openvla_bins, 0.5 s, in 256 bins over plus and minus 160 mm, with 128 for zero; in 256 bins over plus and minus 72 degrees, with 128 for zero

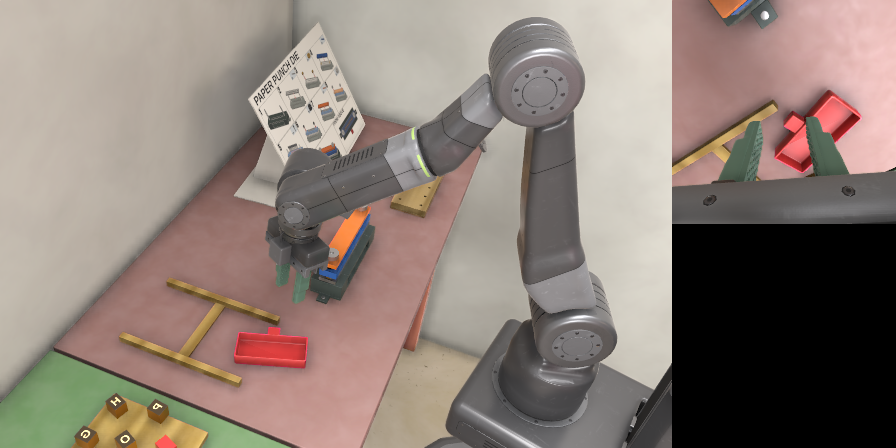R -78 108 1118, -15 79 59, 63 54 -56, 38. Base. Camera 908, 7 -76 -65

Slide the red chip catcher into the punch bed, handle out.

112 155 124 131 70 80 87 128 128 128
